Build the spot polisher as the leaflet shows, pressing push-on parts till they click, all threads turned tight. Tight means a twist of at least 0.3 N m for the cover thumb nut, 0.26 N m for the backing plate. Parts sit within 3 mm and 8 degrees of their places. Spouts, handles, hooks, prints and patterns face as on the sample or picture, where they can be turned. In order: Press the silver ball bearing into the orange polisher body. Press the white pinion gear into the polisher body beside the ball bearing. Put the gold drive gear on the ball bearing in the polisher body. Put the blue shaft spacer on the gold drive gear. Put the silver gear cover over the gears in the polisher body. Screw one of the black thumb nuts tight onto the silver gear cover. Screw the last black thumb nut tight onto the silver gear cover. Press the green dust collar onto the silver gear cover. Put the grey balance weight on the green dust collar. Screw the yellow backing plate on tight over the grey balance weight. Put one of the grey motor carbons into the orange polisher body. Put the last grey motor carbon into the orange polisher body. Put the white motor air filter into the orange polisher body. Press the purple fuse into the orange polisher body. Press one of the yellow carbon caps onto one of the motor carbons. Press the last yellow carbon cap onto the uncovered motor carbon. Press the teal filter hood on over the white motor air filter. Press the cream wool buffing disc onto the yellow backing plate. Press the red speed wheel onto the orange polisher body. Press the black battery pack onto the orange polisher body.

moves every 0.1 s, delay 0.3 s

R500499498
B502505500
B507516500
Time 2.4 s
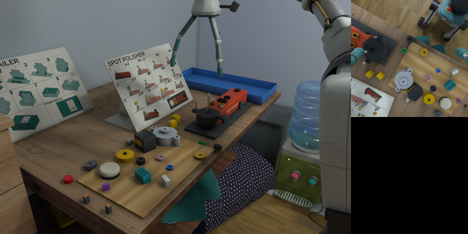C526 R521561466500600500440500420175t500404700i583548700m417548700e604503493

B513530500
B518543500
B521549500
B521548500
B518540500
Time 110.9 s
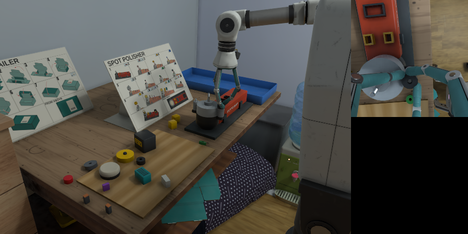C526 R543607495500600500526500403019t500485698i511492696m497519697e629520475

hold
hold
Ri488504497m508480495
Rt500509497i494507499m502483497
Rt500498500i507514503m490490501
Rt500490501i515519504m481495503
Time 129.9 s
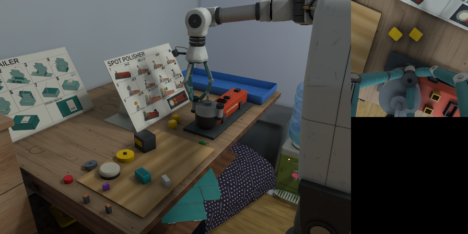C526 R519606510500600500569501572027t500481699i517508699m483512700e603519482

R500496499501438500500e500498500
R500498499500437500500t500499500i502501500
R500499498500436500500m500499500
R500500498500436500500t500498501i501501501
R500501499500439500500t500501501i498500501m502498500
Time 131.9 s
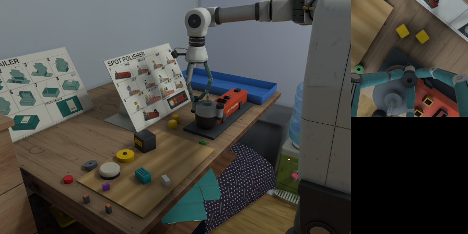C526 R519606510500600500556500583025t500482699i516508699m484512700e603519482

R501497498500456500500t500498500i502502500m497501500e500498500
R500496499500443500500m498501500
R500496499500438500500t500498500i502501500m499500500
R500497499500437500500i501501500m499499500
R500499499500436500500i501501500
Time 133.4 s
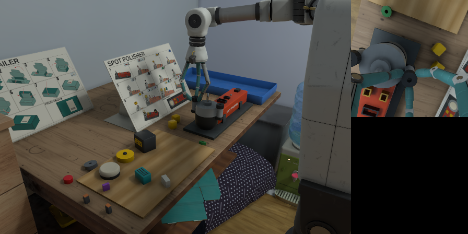C526 R519606510500600500434500575025t500481700i516509700m483510700e603519482

R500498498500566500500t500511497
R500498499500565500500
R500498499500560500500
R500498498500551500500
R500498498500533500500
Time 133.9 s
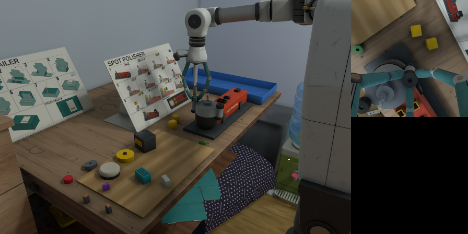C526 R519606510500600500523500597023t500483699i515509699m484510699e603519482

R500498498500516500500
hold
hold
hold
R500498498501501500500t500508498i488495496m511492496
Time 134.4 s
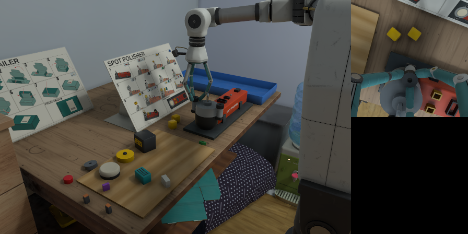C526 R519606510500600499572500569023t500483699i516509699m485510699e603520482

R500498498501502500500t500503499i496498499m504497499
R500498498500499500500t500499500i501500500m499500500
R500498499500492500500t500499500i501501500m499500500
R500497499500473500500t500498500i501501500m498500500e500498500
R500496499500455500500t500498500i502501500m498501500
R501495498500442500500t500497500i503501500m498502500
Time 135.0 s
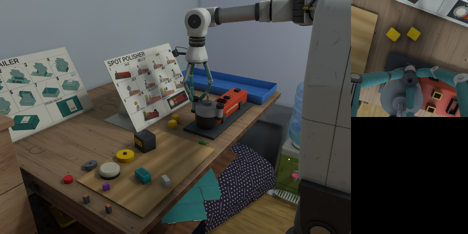C526 R519606510500600500572500570026t500482699i517510699m483511700e603520482

R501496498500437500500
R501498499500436500500t500498500
R500499499500436500500t500498500m499500500e499501500
R500501499500436500500
R500501498500438500500t500502500i497499500m503497499
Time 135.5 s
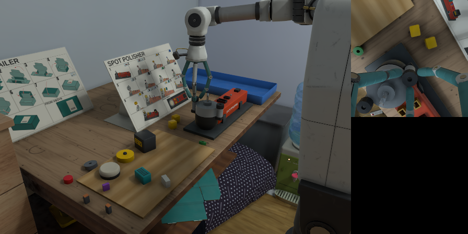C526 R519605510500600500506500600033t500478699i520511700m480513700e603519482

R500501498500452500500t500504500i496498500m505496499
R500500498500470500500t500504500i496498500
R500499499500496500500t500504500i496497500m500500501
R500498498500517500500t500500501i496497500m500501500e500498500
R500498499500539500500t500502499i497498499m504499499
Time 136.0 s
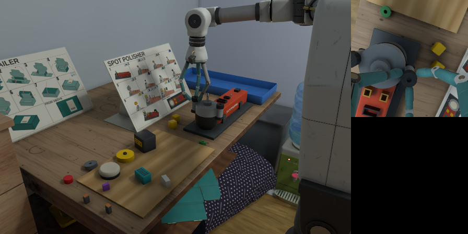C526 R519606510500600500428500569027t500480699i517510699m482510699e603520482

R500499499500554500500t500507497i491496496m511494496
R501499499500563500500t500512496i485493494m515491495
R501498498500566500500m514490495
R501498498500567500500t500510497m513490495e500499500
R500498498500566500500t500507498i488495496m509492496
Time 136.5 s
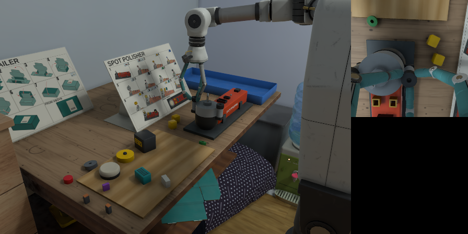C526 R519606510500600500463500593024t500482699i515507699m484510699e603519482

R500498498500560500500t500502499i496498499m503497499
R500498498500550500500t500499500i501500500m499500500
Rt500498500i501501500m499500500
R500498498501507500500t500498500i501501500m498500500
R500497498501478500500t500497500i501501500m498500500
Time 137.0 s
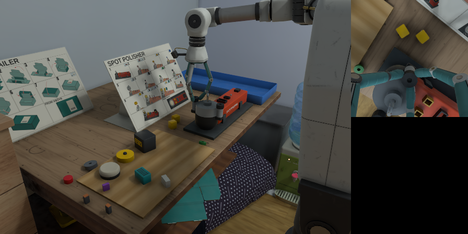C526 R519606510500600500556500583024t500482699i516508699m484511699e603519482

R501497498500456500500t500498500i501501500m498500500
R501496499500443500500i501501500e500499500
R501496499500438500500t500499500i502502500m499500500e500498500
R500497499500437500500i502502500m499500500
R500499498500436500500t500499501i501502500m499500500
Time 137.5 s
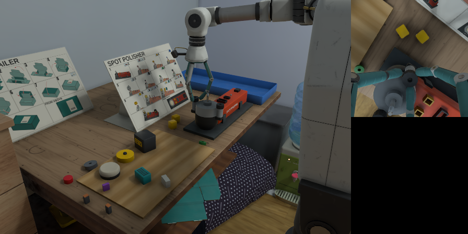C526 R519606510500600500542500591030t500478699i519509700m481512699e603519482

R500501499500436500500t500499501m499500500
R500501499500439500500t500501500i497499500m502498500
R500501499500453500500t500505500i495498500m504497500
R500500498500471500500i495498500
R500499498500496500500t500504500i495497500m504498500
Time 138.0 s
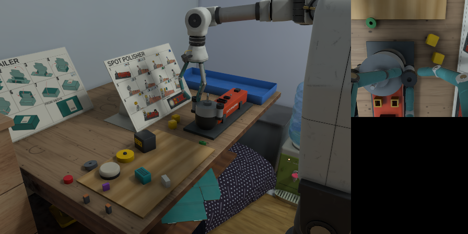C526 R519606510500600500449500586034t500477700i520511700m480512699e603519482

R500498498500518500500t500499500i500499500m500501500
R500499499500539500500t500506498i493495497m508496497e500498500
R500499499500554500500t500513496i485492494m515490494
R500498499501563500500
R501498498501566500500
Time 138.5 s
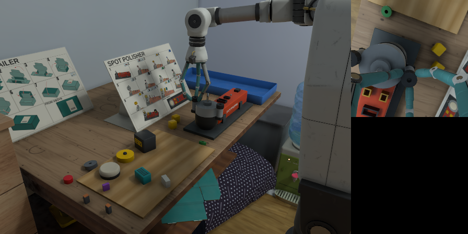C526 R519606510500600499440500580025t500481699i516508700m483511699e603520482

R501498498500566500500i485494495m514490495
R501498498500565500500t500508497i489495496m511492496e500499500
R501498498500560500500t500502499i496498499m503497499
R501498498500551500500t500499500i500501500m499500500
Rt500498500i500501500m498500500
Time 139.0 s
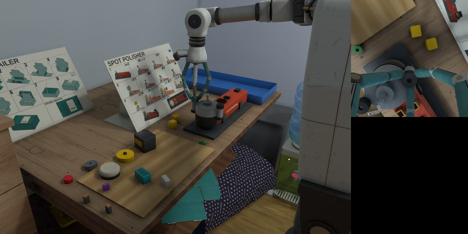C526 R519606510500600500523500597023t500483699i515507699m485511699e603520482

R500498498500507500500t500498500i500501500m498500500
R500498498500478500500t500497500i501501499m497500500
R500497499500456500500i501502499m498501500
R500496499500442500500
R500496499500438500500t500499500i502502500e499498500
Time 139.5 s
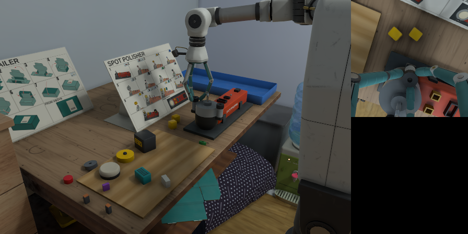C526 R519606510500600500567500574028t500480699i518508700m482512699e603519482

R500497498500437500500m499499500
R500499498500437500500t500499500
R500500498500436500500
R500501499500439500500t500501500i498500500m502498500
R500500499500453500500t500504500i497499500m504498500
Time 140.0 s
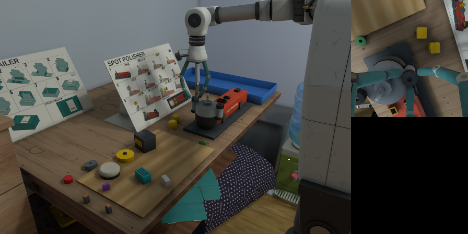C526 R519606510500600500486500599033t500477699i520511699m480512699e603519482

R501500499500471500500m504498500
R501499499500496500500t500503501i497498501m504498501
R500499499500517500500t500504501i497499501m499500500
R500499498501539500500t500499500i496498500e500498500
R500499498501554500500t500502499i499500499m502498499
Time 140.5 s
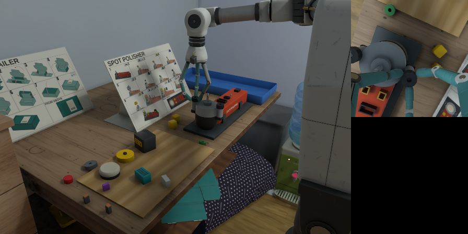C526 R519606510500600500425501566027t500480699i517510699m483510700e603520482

R500499499501563500500t500508497i492496497m510494497
R500499499500566500500t500512497i488495496m514491496
R500499499500567500500t500512497i485494496m515490495
R500498499500565500500t500513496i484494495m515489494e500499500
R500498499500560500500m516488494
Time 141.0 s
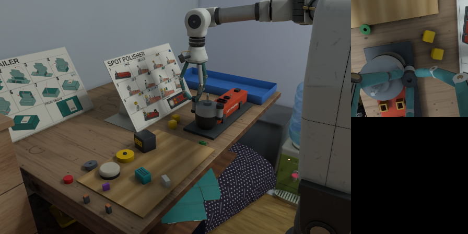C526 R519606510500600500483500598024t500482699i516507699m484510699e603519482

R501498498501551500500i484494494
R501498498501533500500t500513496i483493494m517488493
hold
R501498498500505500500i482492494m517487493
Rt500514496m518487493
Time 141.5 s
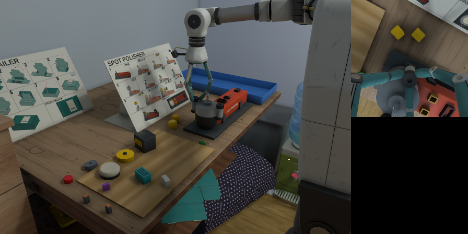C526 R519606510500600500566500575023t500483699i515508699m484510700e603519483

Ri481492493
Rt500511497i485493495m515490495
R500498498500501500500t500504499i495498499m505496499
Rt500499500i501500500m499500500
R500499498500499500500t500499500i501501500m499501500
R500499498500492500500t500498500i501501500m498501500
R500498499500473500500t500498500i501501500
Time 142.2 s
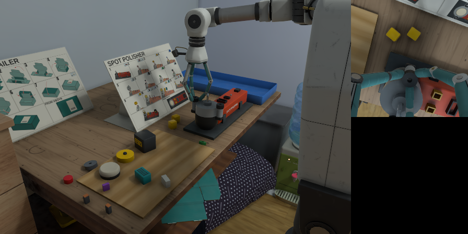C526 R519606510500600500572500569023t500483699i516508700m484510700e603519482

R500497499500454500500t500497500i503502500m497501500
R500496499500442501500
R500496498500438501500t500498500e501499500
R501497498500436500500e500498500
R500499499500436500500t500499500i500501500
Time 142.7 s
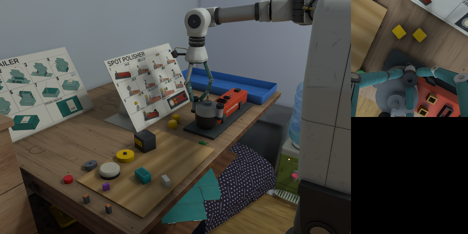C526 R519606510500600500551500586030t500479699i519510700m481512700e603519483

R500500499500436500500t500499500
R500501499500438500500t500503500i497499500m503498500
R501501498500452500500t500505500i495497500m505497500
R500500498500470500500t500505500i495497500m505497500
R500499498500495500500t500505500i495497500m505497500
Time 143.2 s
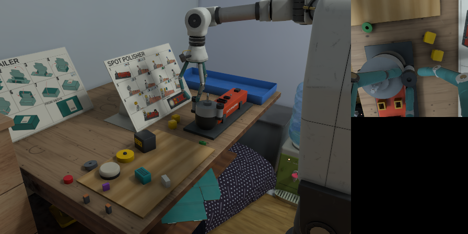C526 R519606510500600500459500591035t500477699i520512700m480512700e603519482

R500499499500517500500t500499500i495497500m501499499
R500499499500539500500t500504499i495497498m507496498e499497500
R500499499500555500500t500511496i487493494m515491494
R500498498501563500500t500514496i484493494m517489494
R500498498501566500500t500513496m515490494
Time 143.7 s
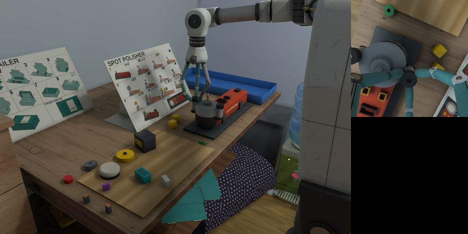C526 R519606510500600500430500571025t500481700i516508700m483510701e603520482

R500498498500566500500t500512496m515489494
R501498498500566500500t500508498i489494496m512492496
R501498498500560500500t500503500i496498499m504497499
R500498498500550500500t500499500i501500500m499500500
R500499498500530500500t500499500m498500500
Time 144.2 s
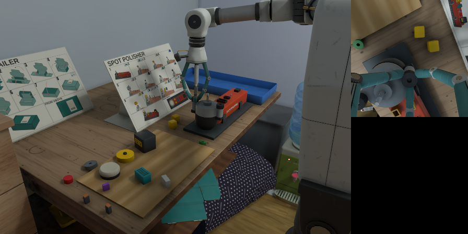C526 R519607510500600500513500599023t500483699i515508700m484510700e603519482

R500499498500507500500t500498500i500501500m498500500
R500498499500478500500t500497500i501501500m498500500e500498500
R500496499500456500500t500496500i502502500m497501500
R500495499500443500500t500498500i503502500
R501496498500438500500t500499500
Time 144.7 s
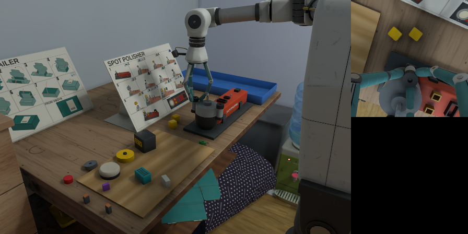C526 R519607510500600500569500573027t500481699i518509700m482512700e603520482

R501498498500437500500i501501499m499500499
R501499499500436500500t500499500e499500500
R500500499500436500500
R500501499500439500500t500503500i497499500m503498500
R500501498500453500500t500505500i496498500m504497500
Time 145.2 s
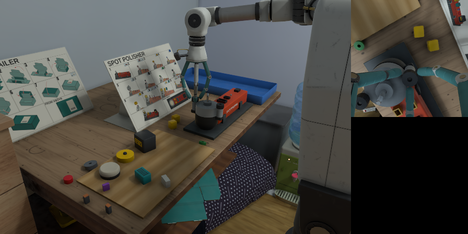C526 R519606510500600500496500600034t500477699i520511700m479512700e603519482

R500500498500471500500t500505500
R500499498500496500500t500505500i496498500m504498500
R500498499500517500500t500500499i496498500m501500500
R500499499500539500500t500499500i500500501
R500499499501554500500t500507498i493496497m508495497e500499500
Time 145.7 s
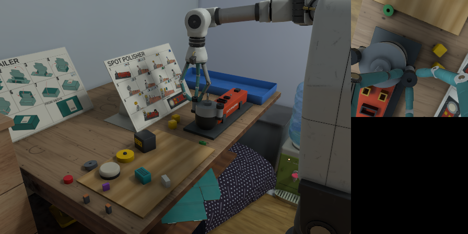C526 R519607510500600500425500567027t500480700i517510699m482510699e603520482

R500499499501563500500t500513497i486493495m514491495
R500498498501566500500
R500498498500567501500t500512496i486493495m514490495
R500498499500566501500t500509497i489495496m510493496e501499500
R500498499500560500500t500503499i496498499m503497499
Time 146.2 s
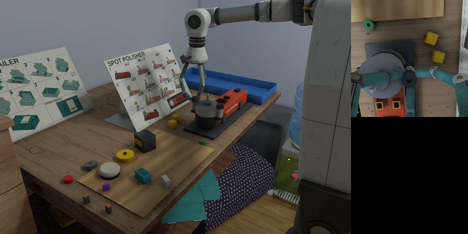C526 R519607510500600500482500598023t500482699i515508699m484510699e603519482

R500498498500550500500t500499500i501500500m499500500
Rt500498500m499500500
R501498498500507500500t500498500i501501500m498500500
R501497498500478500500t500497500i501501500m498500500
R500497499500456500500t500497500i503502500m497501500
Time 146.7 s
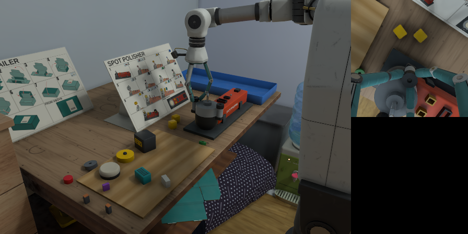C526 R519607510500600500562500579025t500482699i516508699m484512699e603519482

R500496499500443500500m499501500
R500496499500438500500t500498500i502502500m499500500
R500497498500437500500e500499500
R501499498501436500500m499499500
R500501498500436500500
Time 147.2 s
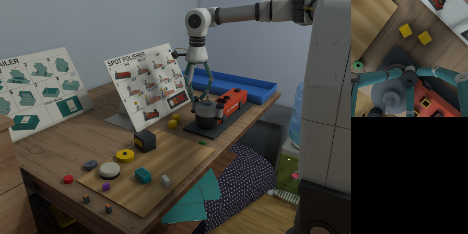C526 R519606510500600500533500594033t500478699i520510700m481513699e603519482

R500501499500439500500t500502500i497499500m502498500
R500501499500453500500t500504500i495498500m504497500
R500500499500471500500t500504500i495498500
R501499498500496500500t500504500i495497500m504498500
R500498498500518500500t500499500i495497500m501500500
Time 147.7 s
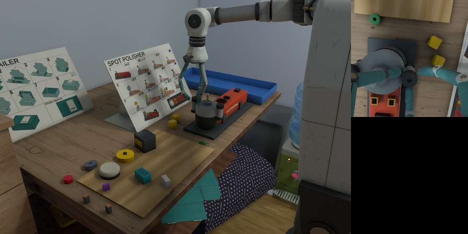C526 R519606510500600500442500581033t500477699i520511700m480511699e603520482

R500499499500539500500t500502499i496497498m505498498e499497500
R500499499500554500500t500509497i489494495m512493495
R501499499500563500500i488494495m512492495
R501498498500566500500t500510497i486494495m513491495
R501498498500566500500t500510497i485494495m514489495
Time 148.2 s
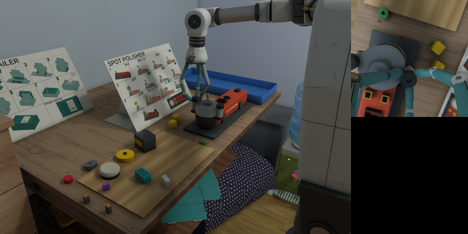C526 R519607510500600500440500580026t500480699i516508700m483511700e603520482

R501498498500565500500i484494495
R501498498500560500500t500510497i483494494m515488494
R501498498500551500500t500512496i481493493m517487493e500500500
R500498497500533500500t500514496i478492492m518485492
R500498497501516500500m519485492
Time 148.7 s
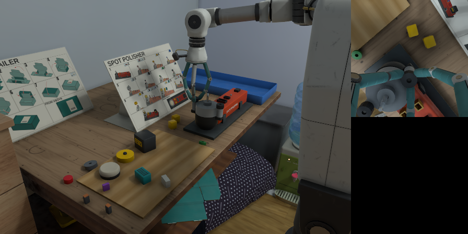C526 R519607510500600500532500595023t500482698i515506699m485511699e603520482

Ri477492492
R501498497500501500500m519484492
hold
hold
R500498497500501500500t500510497i483494494m515488494
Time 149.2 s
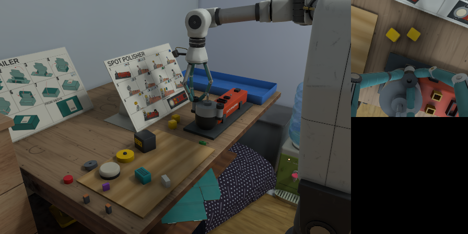C526 R519607510500600500572500569022t500483698i515507699m485511699e603519482

Rt500504499i494498498m505496498
R500498497500498500500t500499500i501500500m499500500
R500498497500491500500t500499500i501501500m499500500
R501497498500473500500t500498500i501501500m498500500
R501496498500454500500t500498500i501501500m498501500
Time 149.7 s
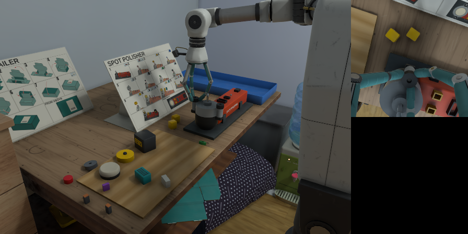C526 R519607510500600500573500568023t500482698i515507699m485512699e603519482

R500495499500441500500t500498500i501500500m498501500
R500496499500437500500t500499500e499498500
R500497499501436500500
R500499499501436500500t500499500i502502500m499499500
R500500498500436500500t500498501
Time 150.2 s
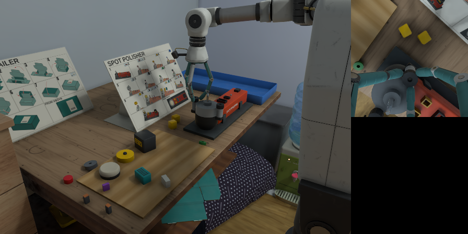C526 R519606510500600500535500594030t500479699i518509700m482513699e603520482

R500501498500438500500t500501501i496499500m501497500
R500501499500452500500t500503501m503497500
R501500499500470500500t500505500i495498500m504497500
R500499499500496500500t500505500i495497500m504498500
R500499499500518500500t500504499i495497498m504498499
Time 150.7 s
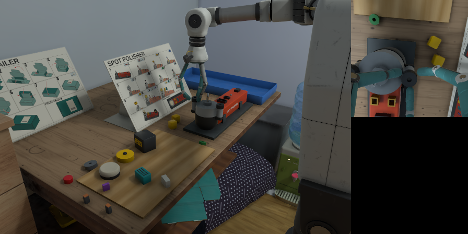C526 R519606510500600500442500582032t500478699i519510700m481512699e603519482

R500499499500539500500t500510497i488492495m512494496e500498500
R500499499500554500500t500516494i480489491m519489492
R500498498500563500500t500516494i478488491m520487492
R500498498500566500500i478489491m518487492
R500498498500566500500t500510496i484493494m512490495
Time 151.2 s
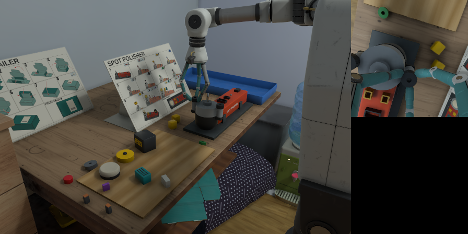C526 R519607510500600500446500584024t500482700i515508699m484510699e603519482

R500498498500565500500t500510497
R500498498500560500500e499498500
R500498498500551500500
R500498498500533500500i483492494m514489495
R500498498500516500500i484493494m513490495
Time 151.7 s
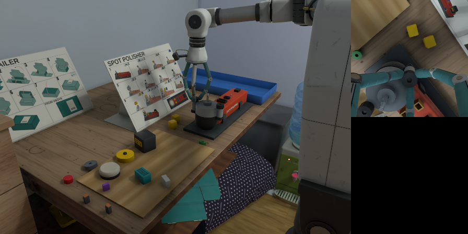C526 R519607510500600500541500591023t500483699i515508699m484510699e603520482

Rt500511496i482491493m515488494
Rt500513496i480490492m517487493
Rt500511497i482492493m515488494
Rt500507498i488495496m509492496
R500498498500501500500t500502499i496498499m503497499
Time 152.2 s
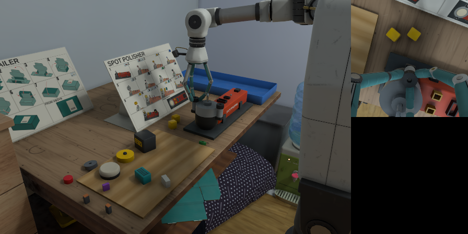C526 R519607510500600500572500569023t500483699i515508699m484510699e603519482

R500498498500502500500t500499500i501500500m500501500
R500498498500499500500t500499500i501500500m499500500
R500498498500492500500t500498500i501501500m499500500
R501498498500473500500t500498500i501501500m498500500
R501497498500455500500t500498500i502501500m498501500
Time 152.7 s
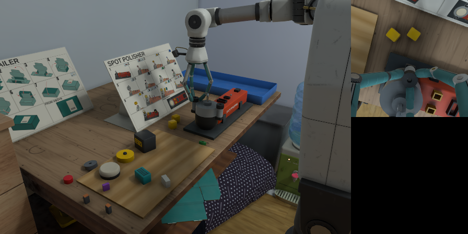C526 R519607510500600500573500569025t500482699i516509700m483511699e603519482

R501496499500442500500
R500496499501437500500t500499500i502501500m499500500
R500497499501436500500t500498501i502501500e500499500
R500499498500436500500
R500500499500436500500
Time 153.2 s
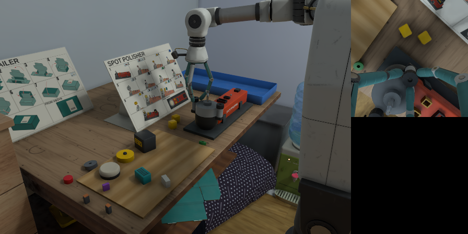C526 R519606510500600499535501594031t500479699i519511700m481512699e603519482

R500501499500438500500t500503500i497498500m502498500
R500501499500452500500t500506500i495497500m504497500
R501500498500470500500i495497500
R500499498500494500500t500501500i495497500m504498500
R500499499500514500500i499499500m501500500
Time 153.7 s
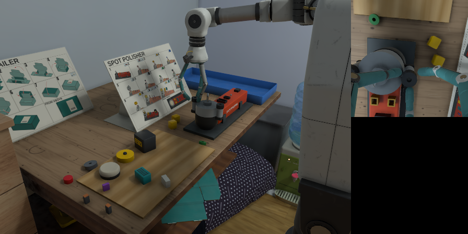C526 R519606510500600500442500582033t500478700i520511700m481512699e603519482

R500499499500533500500t500508498i492495497m509496497e500498500
R500499499500545500500t500515495i484491493m516491494
R500498498500548500500t500519494i478489491m520486492
R500498499500543500500t500515495i481492493m516487493
R500498499500528500500t500512497i485494495m513489495
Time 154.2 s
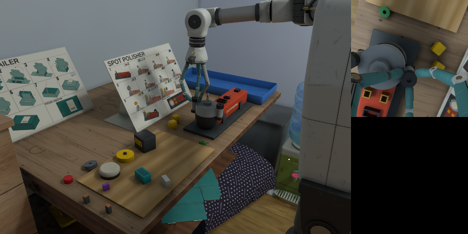C526 R519607510500600500437500577025t500481700i516508700m483510700e603520482

hold
Rt500512496
hold
hold
R501498498501508500500
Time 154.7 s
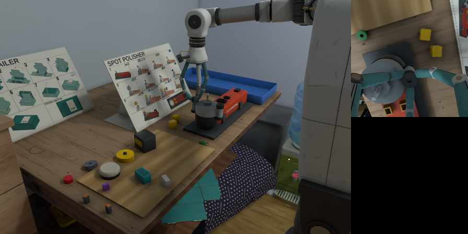C526 R519607510500600499486500599023t500483700i515508699m484510699e603519482

R501498498501517500500
R500498498500530500500
R500498499500538500500i484493494m513488494
R500498499500539500500
R501498498500535500500
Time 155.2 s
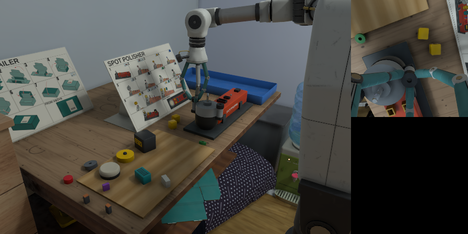C526 R519607510500600500494500600023t500483699i515508699m484510699e603519482

R501498498500523500500
hold
Ri483493494m514487494
Rt500514495i481491492m516486493
Rt500516495i479490492m518485492
